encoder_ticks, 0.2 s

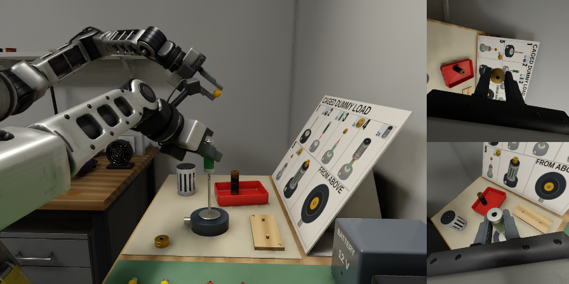R joints 78 34 -76 108 -131 54 41, 542 3 162, 64 53 -56, 64 -77 1, 21. L joints 134 48 -123 106 -108 56 143, 577 235 279, 79 2 -62, 61 -21 77, 26. Torso joints 380. Camera 484 -568 319, 11 97 -22, 99 -11 -1
2930,2432,1189,3277,554,2662,2511,21,3577,2600,652,3253,814,2686,3669,26,380

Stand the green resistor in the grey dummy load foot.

2924,2432,1187,3276,547,2659,2513,0,3577,2600,652,3253,814,2686,3669,0,380
